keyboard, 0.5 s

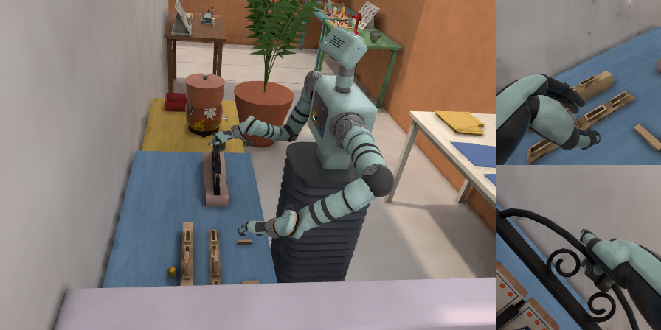R -73 932 1507, -47 88 -10, -85 -48 -23, 0, tips 45 84 66, 19 39 48, 4 38 46. L 98 951 1005, -12 87 47, 99 13 2, 38, tips 13 -14 105, 18 -65 106, 3 -64 106. Base. Camera 1113, 5 55 83, 100 -9 0

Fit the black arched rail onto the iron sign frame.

R> f3 s1
